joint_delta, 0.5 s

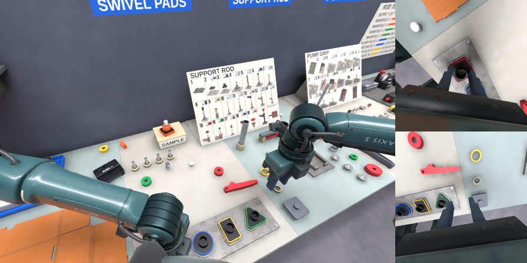R joints 72 76 -83 128 -99 85 -138, 338 -300 107, -1 0 -100, 19 -98 0, 35. L joints 81 13 -111 123 -111 76 -10, 255 7 32, 1 0 -100, 83 -56 1, 36. Torso joints 378. Base. Camera 112 -20 535, 74 -18 -65, -23 -97 0

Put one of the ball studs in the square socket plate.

L552556546480578507394500 B500500500
